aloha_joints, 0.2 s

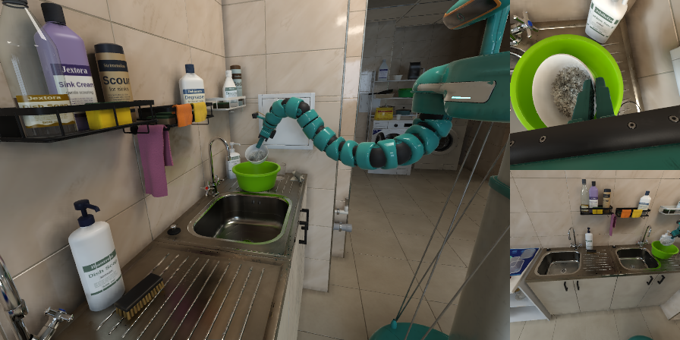R joints -28 25 29 16 10 -36 -23, 814 -336 217, 50 -28 -82, 0 -95 32, 5. Torso joints 616. Camera 502 852 482, 26 -92 -31, -96 -26 -4
[-0.492, 0.436, 0.504, 0.272, 0.179, -0.630, -0.403, 0.05, 0.616]

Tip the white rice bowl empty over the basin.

[-0.555, 0.416, 0.508, 0.277, 0.038, -0.607, -0.450, 0.00, 0.616]
